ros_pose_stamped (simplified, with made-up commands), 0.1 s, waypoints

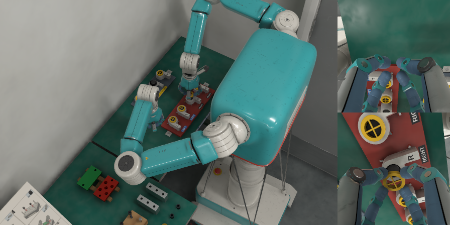R 333 -45 870, 1 0 -100, -34 94 0, 27, tips 0 -20 123, 21 0 123, 0 21 123, -20 0 123. L 369 202 925, 0 0 -100, 73 68 0, 16, tips 0 15 123, 15 0 123, 0 -14 123, -15 0 123. Base. Camera -232 948 2415, 32 -46 -83, -86 -50 -6
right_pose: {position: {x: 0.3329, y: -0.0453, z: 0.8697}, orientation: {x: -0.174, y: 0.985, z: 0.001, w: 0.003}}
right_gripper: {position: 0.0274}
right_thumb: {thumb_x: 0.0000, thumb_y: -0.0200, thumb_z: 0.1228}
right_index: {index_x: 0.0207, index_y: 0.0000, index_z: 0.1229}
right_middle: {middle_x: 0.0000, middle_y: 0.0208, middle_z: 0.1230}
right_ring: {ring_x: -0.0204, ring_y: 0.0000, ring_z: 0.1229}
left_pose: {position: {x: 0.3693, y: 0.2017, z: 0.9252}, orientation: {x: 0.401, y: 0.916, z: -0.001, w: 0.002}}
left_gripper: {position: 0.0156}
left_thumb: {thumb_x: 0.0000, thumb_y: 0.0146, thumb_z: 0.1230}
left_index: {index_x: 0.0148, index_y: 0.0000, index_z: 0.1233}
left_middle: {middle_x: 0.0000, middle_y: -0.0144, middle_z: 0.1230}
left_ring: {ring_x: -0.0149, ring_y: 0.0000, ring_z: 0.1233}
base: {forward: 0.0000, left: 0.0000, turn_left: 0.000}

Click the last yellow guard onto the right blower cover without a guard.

right_pose: {position: {x: 0.3332, y: -0.0454, z: 0.8649}, orientation: {x: -0.167, y: 0.986, z: 0.001, w: 0.003}}
right_gripper: {position: 0.0131}
right_thumb: {thumb_x: 0.0000, thumb_y: -0.0183, thumb_z: 0.1221}
right_index: {index_x: 0.0189, index_y: 0.0000, index_z: 0.1221}
right_middle: {middle_x: 0.0000, middle_y: 0.0171, middle_z: 0.1221}
right_ring: {ring_x: -0.0180, ring_y: 0.0000, ring_z: 0.1220}
left_pose: {position: {x: 0.3694, y: 0.2017, z: 0.9250}, orientation: {x: 0.397, y: 0.918, z: 0.000, w: 0.002}}
left_gripper: {position: 0.0159}
left_thumb: {thumb_x: 0.0000, thumb_y: 0.0152, thumb_z: 0.1242}
left_index: {index_x: 0.0154, index_y: 0.0000, index_z: 0.1236}
left_middle: {middle_x: 0.0000, middle_y: -0.0145, middle_z: 0.1229}
left_ring: {ring_x: -0.0149, ring_y: 0.0000, ring_z: 0.1231}
base: {forward: 0.0009, left: 0.0000, turn_left: 0.000}
